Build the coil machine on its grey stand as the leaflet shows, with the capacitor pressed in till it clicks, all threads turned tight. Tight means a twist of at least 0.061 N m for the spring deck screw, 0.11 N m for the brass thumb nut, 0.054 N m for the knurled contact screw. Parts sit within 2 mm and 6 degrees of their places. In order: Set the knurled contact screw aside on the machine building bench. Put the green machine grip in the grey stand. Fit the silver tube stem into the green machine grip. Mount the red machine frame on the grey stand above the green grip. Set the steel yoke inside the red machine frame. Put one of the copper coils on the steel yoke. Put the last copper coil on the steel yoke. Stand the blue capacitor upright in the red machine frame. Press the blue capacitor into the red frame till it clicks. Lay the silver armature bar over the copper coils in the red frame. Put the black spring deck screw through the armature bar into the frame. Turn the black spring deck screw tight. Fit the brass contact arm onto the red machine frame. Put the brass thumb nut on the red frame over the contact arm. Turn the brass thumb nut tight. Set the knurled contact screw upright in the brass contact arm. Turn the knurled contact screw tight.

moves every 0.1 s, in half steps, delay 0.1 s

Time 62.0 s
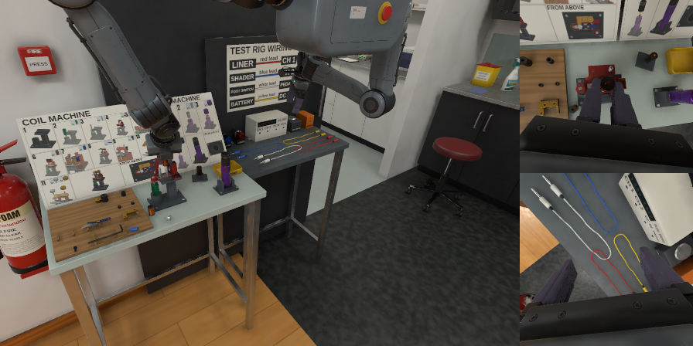C531 R542609577483598511483486598094e605577504 L429620464480582554594500534018e420496398

hold
L500500503
L500504503
L498508501
L500510500
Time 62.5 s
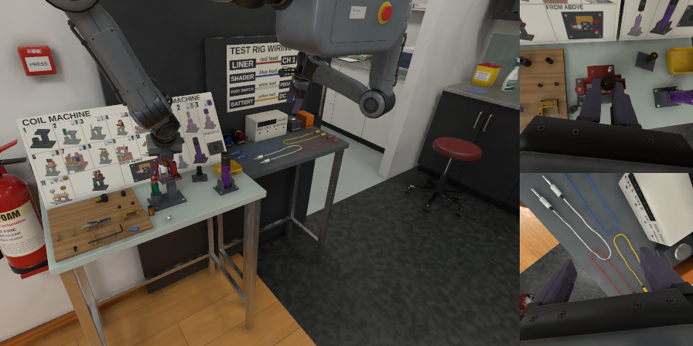C531 R542609577483598511483486598094e605577504 L429621465480582554594500534018e421498396

L500510500
L500510500e510512490
L500510500e508512494
L500508500e505508496
L500504500
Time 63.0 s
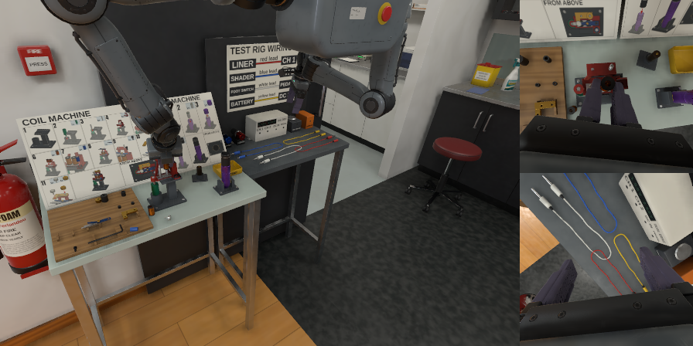C531 R542609577483598511483486598094e605577504 L429624465480582554594500534018e424502392

L500502500
hold
hold
L500500500500500500510
L500500500500500500505
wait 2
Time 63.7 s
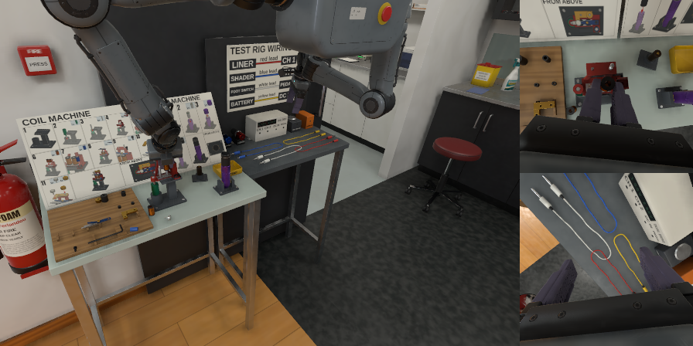C531 R542609577483598511483486598094e605577504 L429624465480582554594500534018e424503392

hold
hold
hold
hold
L502488493
L506476485499498498510
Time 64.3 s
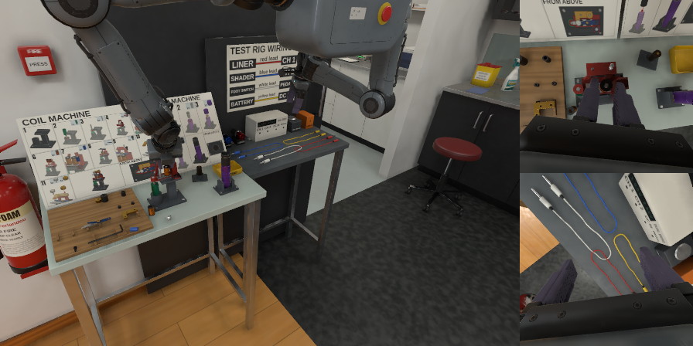C531 R542609577483598511483486598094e605577504 L429624465480582554594500534023e424503392

L506472472497488497500e477462529
L504480461496472498500
L498516456493448498500
L491554454492428496500
L488576456497418500500
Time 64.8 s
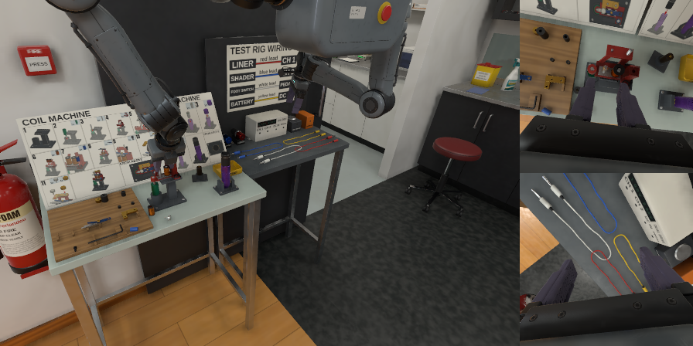C531 R541609577483598511483486598094e605577504 L429623455468585542579500561033e422498395

L486584457501416504500e594632434
L485588463502424506500e601634459
L483584473503438507500e603624478
L486562483502462506500
L491538492501484504500
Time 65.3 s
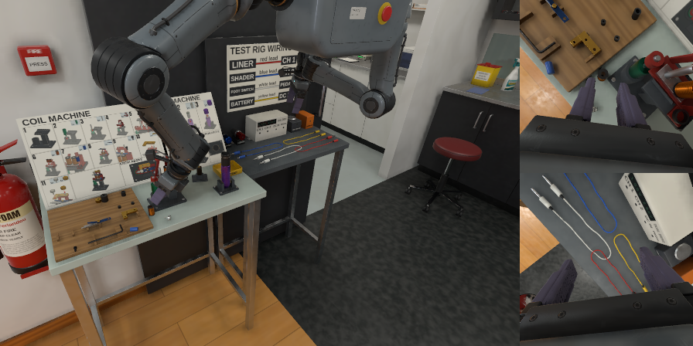C531 R542609577483598511483486598094e605577504 L426646445445583513522500597033e447532380

L490516498500494503500
hold
hold
hold
L496504501
L491512502
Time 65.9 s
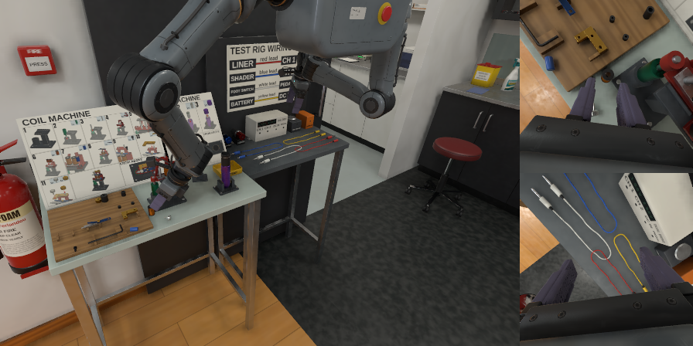C531 R542609577483598511483486598094e605577504 L424649444444582510518500598033e452538381

L485522504
L483528504
L485522504
L488514502
L493508501
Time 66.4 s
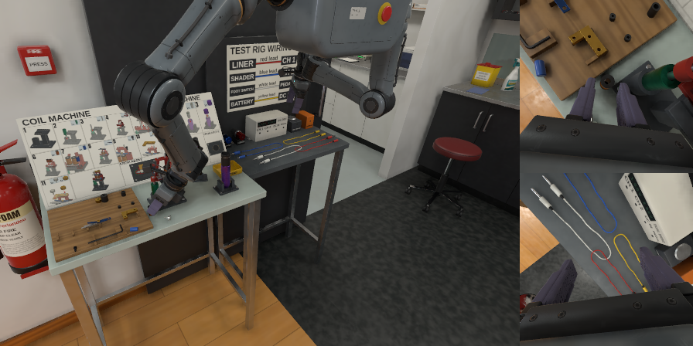C531 R542609577483598511483486598094e605577504 L421655445444582510518500598033e453541383

hold
hold
L502498499500500500466
hold
L500500500
hold
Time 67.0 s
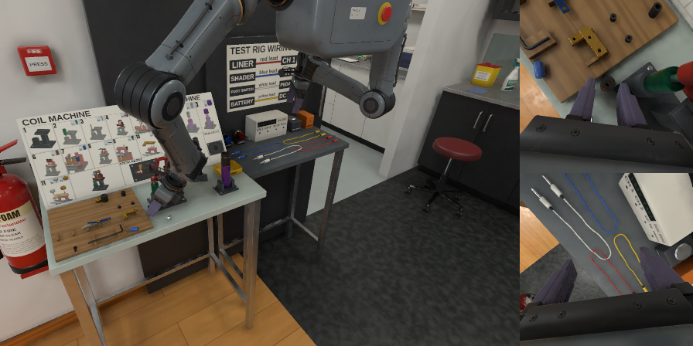C531 R542609577483598511483486598094e605577504 L420656445444582510518500598033e453542383

hold
hold
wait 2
L501486502500502500500
L501466504499506498500
L499428511497522497500
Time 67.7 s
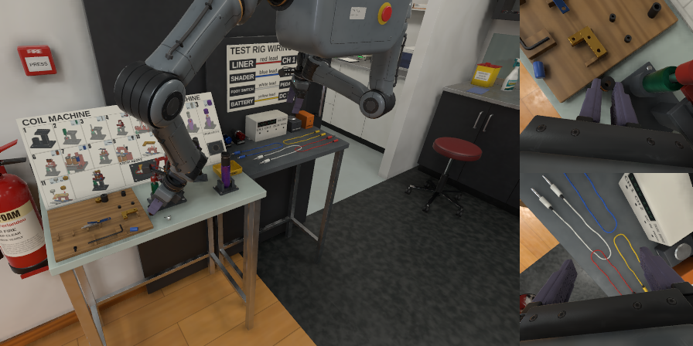C531 R542609577483598511483486598094e605577504 L420655445444582511519500598018e453541383

L500398518498538494500
L503398523497548493500e413372507
L507414528498552494500
L512424531499554496500
L512428537500566497500
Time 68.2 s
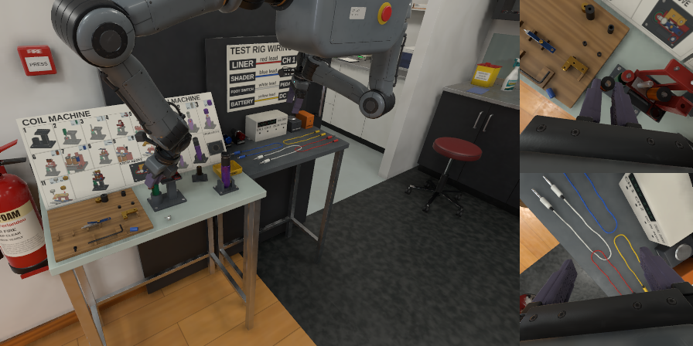C531 R542609577483598511483486598094e605577504 L421631451454585527552501585018e432512384

Re499500498 L512436540504576499500e433394593
L511464535507568502500e471442550
L507494528507556505500
L507512515505534503500
L501512507504514502500
